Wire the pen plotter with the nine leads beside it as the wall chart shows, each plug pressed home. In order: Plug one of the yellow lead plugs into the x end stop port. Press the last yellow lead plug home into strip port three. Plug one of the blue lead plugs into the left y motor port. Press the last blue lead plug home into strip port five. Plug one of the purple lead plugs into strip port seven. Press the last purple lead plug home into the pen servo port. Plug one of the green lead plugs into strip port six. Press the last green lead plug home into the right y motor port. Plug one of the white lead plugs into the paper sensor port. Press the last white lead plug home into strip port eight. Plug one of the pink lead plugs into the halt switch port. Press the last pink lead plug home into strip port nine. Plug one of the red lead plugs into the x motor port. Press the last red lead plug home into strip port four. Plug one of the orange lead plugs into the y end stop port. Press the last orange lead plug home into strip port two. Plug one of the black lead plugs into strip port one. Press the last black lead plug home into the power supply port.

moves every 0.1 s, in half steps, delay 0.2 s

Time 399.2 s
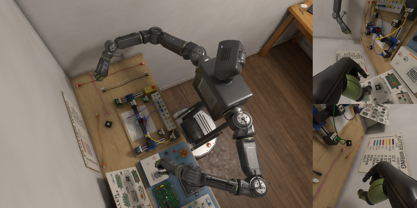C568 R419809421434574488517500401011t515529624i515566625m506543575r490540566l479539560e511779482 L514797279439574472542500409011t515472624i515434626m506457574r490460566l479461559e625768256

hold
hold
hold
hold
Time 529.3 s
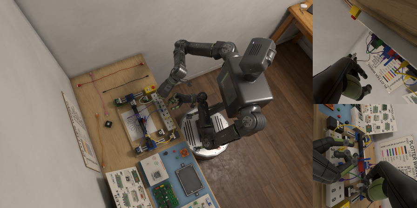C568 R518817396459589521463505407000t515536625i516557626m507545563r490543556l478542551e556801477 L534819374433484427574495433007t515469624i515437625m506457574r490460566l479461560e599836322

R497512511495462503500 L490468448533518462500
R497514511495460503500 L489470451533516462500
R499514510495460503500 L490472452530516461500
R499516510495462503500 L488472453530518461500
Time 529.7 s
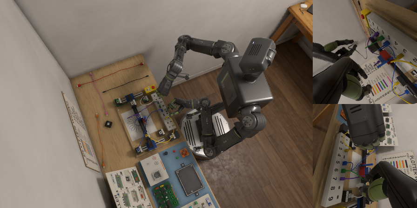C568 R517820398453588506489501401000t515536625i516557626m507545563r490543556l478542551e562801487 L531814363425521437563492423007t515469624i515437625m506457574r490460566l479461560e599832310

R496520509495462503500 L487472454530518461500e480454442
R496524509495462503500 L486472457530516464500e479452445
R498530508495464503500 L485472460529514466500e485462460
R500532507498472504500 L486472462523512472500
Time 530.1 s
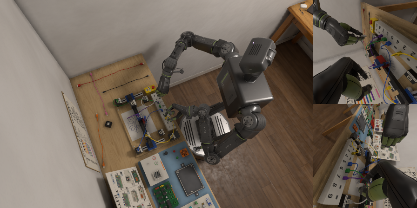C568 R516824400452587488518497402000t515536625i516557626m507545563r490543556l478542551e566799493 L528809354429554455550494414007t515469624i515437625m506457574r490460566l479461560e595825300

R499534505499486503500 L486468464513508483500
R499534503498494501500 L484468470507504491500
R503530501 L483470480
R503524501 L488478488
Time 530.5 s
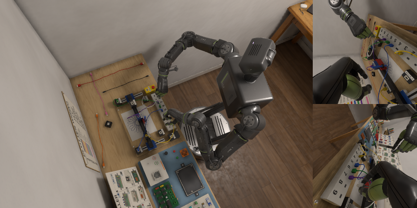C568 R515831401454586477536495407000t515536625i516557626m507545563r490543556l478542551e569801494 L525804346439573471542499409007t515469624i515437625m506457574r490460566l479461560e593818292

R503520501 L495488496500500500500
R502512499
R502504499
hold
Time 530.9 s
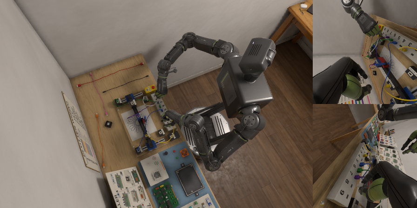C568 R515837401454586476537494407000t515536624i516557626m507545563r490543556l478542551e570804494 L522799343439575472542500409007t515469624i515437625m506457574r490460566l479461560e590814291

hold
hold
hold
hold
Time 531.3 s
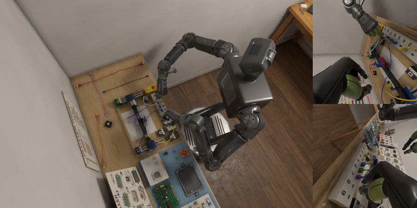C568 R515838401454586476537494407000t515536624i516557626m507545563r490543556l478542551e570804493 L522799343439575472542500409007t515469624i515437625m506457574r490460566l479461560e590814291

R501496502 L503500501
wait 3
R502502499502500499500
R501506497505500497500
R501508497505498497500
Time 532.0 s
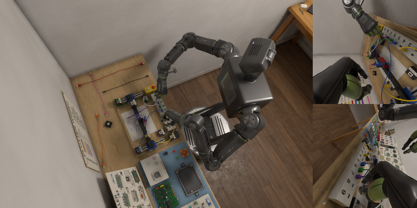C568 R515837401454586476537494407000t515536624i516557626m507545563r490543556l478542551e570804494 L522800343439575472542500409007t515469624i515437625m506457574r490460566l479461560e590815291

R499508498505498497500
R501508497505498497500
R501506497505498497500
hold
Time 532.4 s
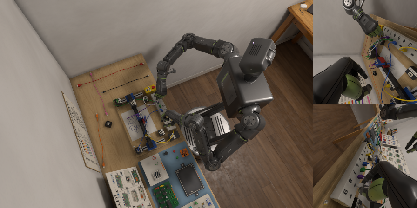C568 R515840401456587478538496408000t515536624i516557626m507545563r490543556l478542551e569804492 L522800343439575472542500409007t515469624i515437625m506457574r490460566l479461560e590815291

R502500499
hold
hold
R501500497504500500500t502520492i504480492
R500500496510502497500t502521492e484492489
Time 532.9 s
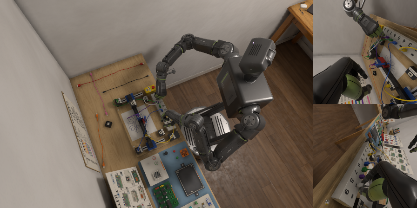C568 R515841401458588480539498408000t515536624i516557626m507545563r490543556l478542551e568804491 L522800343439575472542500409007t515469624i515437625m506457574r490460566l479461560e590815291

R501502497508500498500i502479491
R502508499
hold
Ri492486493
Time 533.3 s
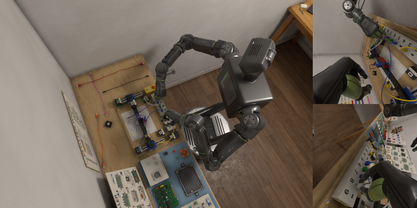C568 R514841401459590484539501408000t511538624i525555626m507545563r490543556l478542551e566803489 L522800343439575472542500409007t515469624i515437625m506457574r490460566l479461560e590815291

hold
hold
Ri498483492
hold
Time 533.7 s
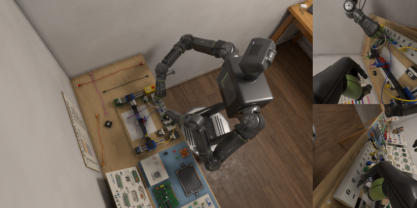C568 R515843401459590484539502408000t504543621i522554625m507545563r490543556l478542551e566804489 L522800343439575472542500409007t515469624i515437625m506457574r490460566l479461560e590815291

Rt512514496i499483493
R503494501t511512497i497486495
R502488499t511510497i498488495
R502486499t511512497i502487495
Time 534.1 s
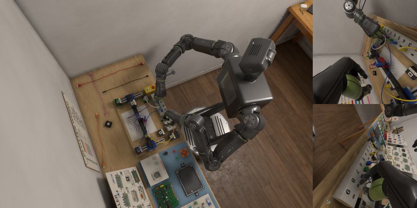C568 R514842401459590484539501408000t505541622i521554625m507545563r490543556l478542551e566804489 L522800343439575472542500409007t515469624i515437625m506457574r490460566l479461560e590815291

R502488499t509512497i502487495
R502492499t508512497i501488496
hold
Rt506512497
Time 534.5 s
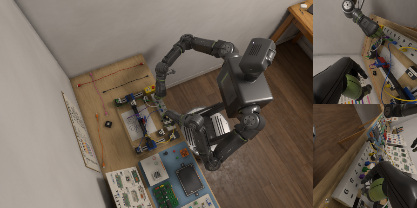C568 R514841401459590484539502408000t509537624i517557626m507545563r490543556l478542551e566803489 L522800343439575472542500409007t515469624i515437625m506457574r490460566l479461560e590815291

Ri501488496
hold
Rt505512497
hold
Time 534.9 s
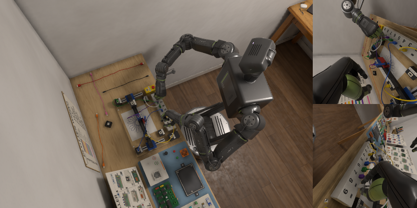C568 R514840400459590484539502408000t511536624i516557626m507545563r490543556l478542551e566803489 L522800343439575472542500409007t515469624i515437625m506457574r490460566l479461560e590815291

hold
R503498501499504498500
R504498500499508498500
R504500500498510497500
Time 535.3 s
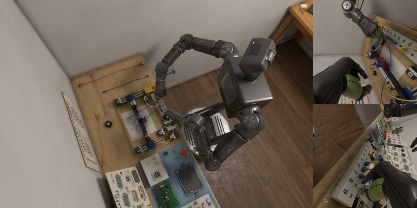C568 R514840400459590484539502408001t511536625i516557626m507545563r490543556l478542551e566803489 L522800343439575472542500409007t515469624i515437625m506457574r490460566l479461560e590815291

R504500500495510496500
R504500500496512498500i502489496
R504500500498512497500
R504500500498510497500
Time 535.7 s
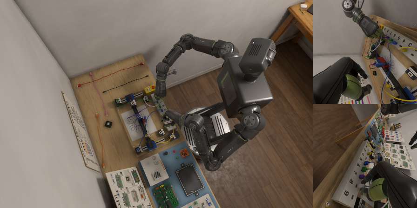C568 R515841401460591485533499406001t511536625i516557626m507545563r490543556l478542551e567803490 L522800343439575472542500409007t515469624i515437625m506457574r490460566l479461560e590815291

R503500498498506497500
R502500499
R502498499500502500500
hold
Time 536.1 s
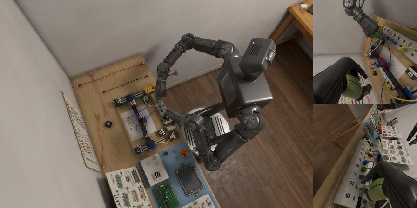C568 R515841400462591486526496403001t512536625i516557626m507545563r490543556l478542551e568804491 L522800343439575472542500409007t515469624i515437625m506457574r490460566l479461560e590815291

R503498501
hold
hold
hold
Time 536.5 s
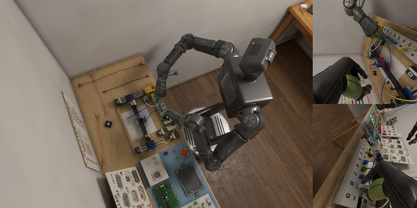C568 R515841401462591487525496403001t512536625i516557626m507545563r490543556l478542551e568804491 L522800343439575472542500409007t515469624i515437625m506457574r490460566l479461560e590815291

R502498499501496502500i502488496
R500500500501492502500t504513496i502487496
R500502500501494502500
R503504501
R503504501
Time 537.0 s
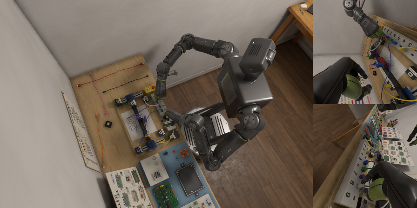C568 R515841401461591486528497404000t512536625i517557626m507545563r490543556l478542551e567804491 L522800343439575472542500409007t515469624i515437625m506457574r490460566l479461560e590815291

hold
hold
R502502499495510499500
R502504499492518498500t505513496i502486495
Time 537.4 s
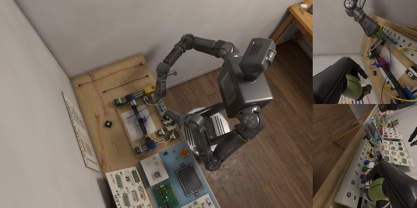C568 R515842401461591486529497404000t511536625i517557626m507545563r490543556l478542551e568804491 L522800343439575472542500409007t515469624i515437625m506457574r490460566l479461560e590815291

R501504502495514499500
R501502502497506499500
hold
R502502499
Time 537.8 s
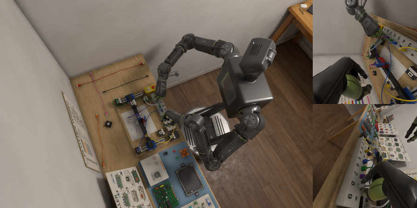C568 R515842401461591485520493402000t511536624i517557626m507545563r490543556l478542551e569805492 L522800344439575472542500409007t515469624i515437625m506457574r490460566l479461560e590815291

hold
R500502500
hold
R503502501
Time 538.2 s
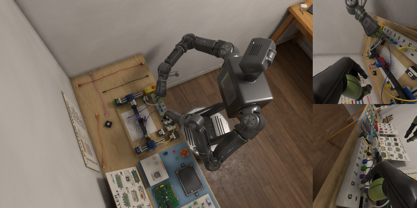C568 R515842401461591485520493402000t511536624i517557626m507545563r490543556l478542551e570805492 L522800343439575472542500409007t515469624i515437625m506457574r490460566l479461560e590815291

hold
R500502500
hold
hold
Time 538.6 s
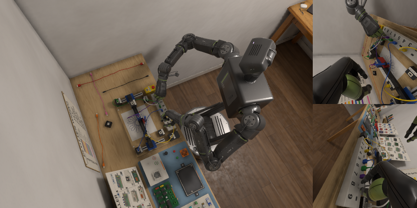C568 R515842401461591485520492402000t511536624i517557626m507545563r490543556l478542551e570805492 L522800343439575472542500409007t515469624i515437625m506457574r490460566l479461560e590815291

hold
R500504500499504498500t505515495i501485494
R501506502497508499500
R501506502i502484494
R500506500
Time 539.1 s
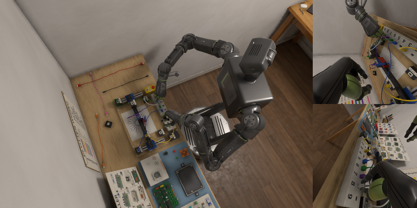C568 R515842401461591485519492402000t511536624i517557626m507545563r490543556l478542551e570805492 L522800343439575472542500409007t515469624i515437625m506457574r490460566l479461560e590815291

R500506500
R501506502
hold
R500506500
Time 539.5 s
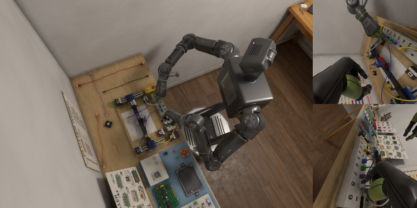C568 R515843401460591485516491402000t510537624i516557626m507545563r490543556l478542551e570805492 L522800343439575472542500409007t515469624i515437625m506457574r490460566l479461560e590815291

hold
R503506501
hold
R501504502
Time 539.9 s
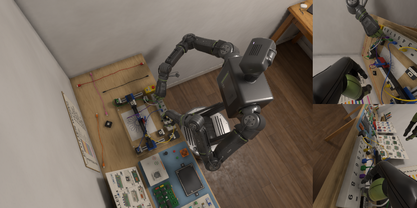C568 R515843401460591485516491402000t510537624i516557626m507545563r490543556l478542551e570805492 L522800343439575472542500409007t515469624i515437625m506457574r490460566l479461560e590815291

hold
hold
R501508502t507519494i503480492
R499510503502502499500
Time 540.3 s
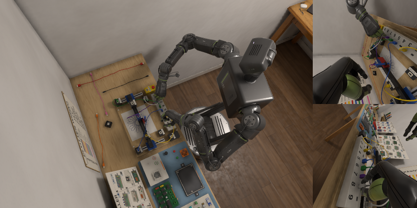C568 R515843401460591485516491402000t510537624i516557626m507545563r490543556l478542551e570805492 L522800343439575472542500409007t515469624i515437625m506457574r490460566l479461560e590815291

R498510501t507520493
Ri504479492
R499508503
R502508503
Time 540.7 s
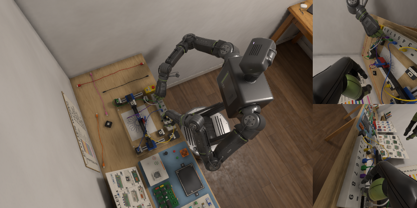C568 R515843401460591485516491402000t510537624i516557626m507545563r490543556l478542551e570806492 L522800343439575472542500409007t515469624i515437625m506457574r490460566l479461560e590815291

hold
R499508503500500500500
hold
R502508503
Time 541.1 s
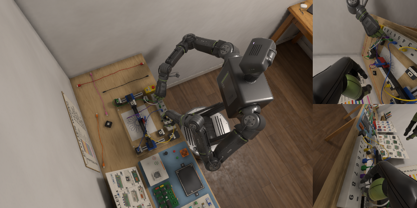C568 R515843401461591485516491402000t510538624i519557627m507545563r490543556l478542551e571806492 L522800343439575472542500409007t515469624i515437625m506457574r490460566l479461560e590815291

hold
hold
R499508503
hold
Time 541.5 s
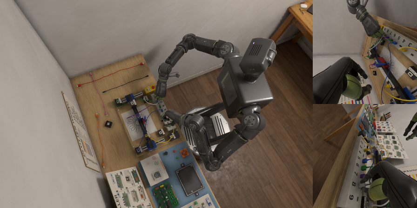C568 R515843401460591485516490402000t510539624i519557627m507545563r490543556l478542551e571806493 L522800343439575472542500409007t515469624i515437625m506457574r490460566l479461560e590815291

hold
R501504502t507516495i501481492
R502502499t506515495i500482493
R501500497502500499500t506510497i499486494m500499503r500499502l500499501
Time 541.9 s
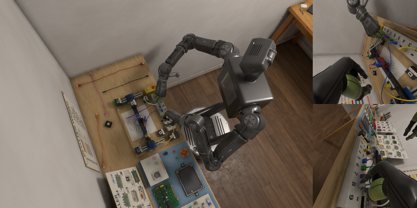C568 R515843401460591485516490402000t510539624i519557627m507545563r490543556l478542551e571806492 L522800343439575472542500409007t515469624i515437625m506457574r490460566l479461560e590815291

R503498498t505501499i497496497m500498507r500499504l500499503
R502496499502496503500t505495500i498504499m500499507r500497507l501498507
R502496499501494506500t506495500i498505499m500499509r500498508
R501494497502490508500t505495501i498505500m499501508
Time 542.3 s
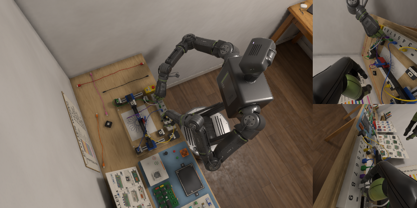C568 R515843400461591485516491402000t510537624i518557626m507544565r490542558l478541552e570806492 L522800343439575472542500409007t515469624i515437625m506457574r490460566l479461560e590815291

R502492496503488510500i498503500m499500505l500500502
R502490496505486513500t500499500m499501505l500500502
R502490499505486513500t499501500r500500501
R502492499505484513500i499501500
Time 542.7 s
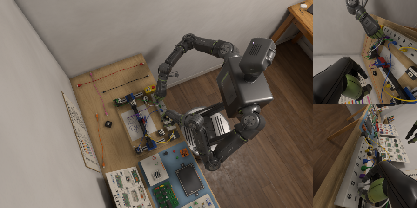C568 R515843400457589484523494403007t516531625i516563625m506543574r490540565l479539558e570805492 L522800344439575472542500409007t515469624i515437625m506457574r490460566l479461560e590815291

R502492496505484513500m500501501
R502492496505486513500i499500500
R503492498504488511500i499499500m501501500
R502494499502490508500
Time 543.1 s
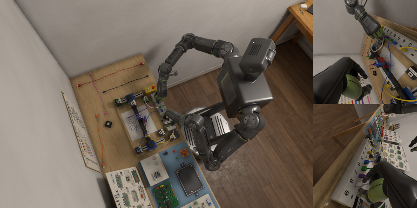C568 R514841400450585483534501406007t515532625i515563625m506543577r490540566l479539560e569804492 L522800344439575472542500409007t515469624i515437625m506457574r490460566l479461560e590815291

R502496499501494506500m500500499
Rm500500498
R502498499501498502500i499499500
Rm500500498
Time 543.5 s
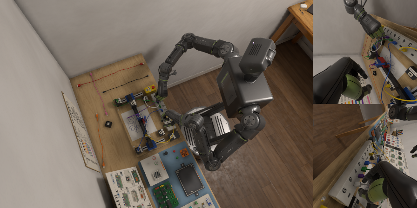C568 R514840400446582481540505409006t515532625i515563625m507544577r490540566l479539560e569804492 L522800343439575472542500409007t515469624i515437625m506457574r490460566l479461560e590815291

Ri500499500
Rt500506500i501494500
hold
Rt500506500i501494500
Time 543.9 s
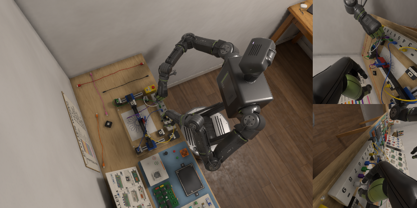C568 R514840400446582480541506409006t515532625i515562626m506544575r490540566l479539560e569804492 L522800343439575472542500409007t515469624i515437625m506457574r490460566l479461560e590815291

Rt500506500i501494500
Rt500505500i501494500
R503498501t500506499
Rt500508499i500498499
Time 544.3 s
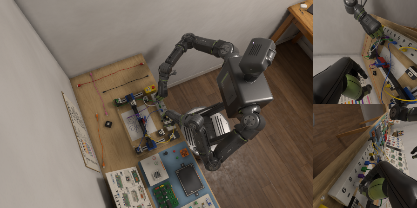C568 R514840400446582480541506409000t515538625i516556626m506544574r490540566l479539560e569804492 L522800343439575472542500409007t515469624i515437625m506457574r490460566l479461560e590815291

hold
Rt500504499i500495499
Rt501509497i502490497m500500498r500500498l500500498
Ri502489497m500500497r500500497
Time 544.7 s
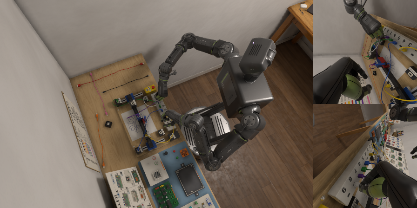C568 R514840400446582480541506409000t515540626i516554626m506544574r490540566l479539560e569804492 L522800343439575472542500409007t515469624i515437625m506457574r490460566l479461560e590815291

Rt501507497i502491497m500500497l501500497
Rm500500497r500500497
Rm500500497l501500498
Rt500510497i501492497m500500497r500501498l500501498
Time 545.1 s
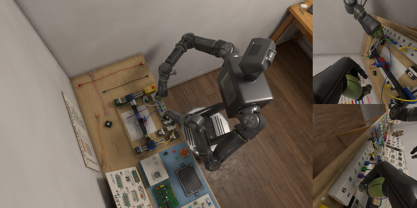C568 R514840400446582480541506409000t515540625i517553626m506544572r490540564l478539558e569804492 L522800343439575472542500409007t515469624i515437625m506457574r490460566l479461560e590815291

Rt500511497m500500497r500501498
Rt500512497i501491497l500501498
Rt500513497i501490497m500500498r500501498l500500498
Rm500500498r500501498l500500498
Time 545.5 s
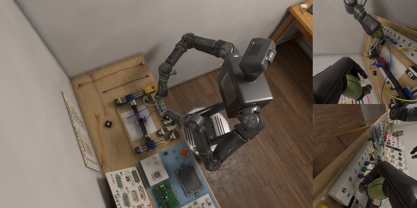C568 R514840400446582480541506409000t516538625i517551625m506544568r490541561l479540555e569804492 L522800343439575472542500409007t515469624i515437625m506457574r490460566l479461560e590815291

Rt500512496l500501498
Rm500500498r499501498
Rt501511496i502488496
R501502502t501509497i502490497
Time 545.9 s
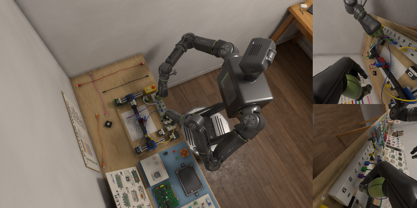C568 R514840400446582480541506409000t515540625i516553626m506544566r490542559l478541553e569804492 L522800343439575472542500409007t515469624i515437625m506457574r490460566l479461560e590815291

R501508502499502498500t500508498i501492498m500500501r500500501l500499501
R500512504i501492497m500500502
R500516504500502500500t500510497i501491497
R499518505500502500500t501510497i502489497
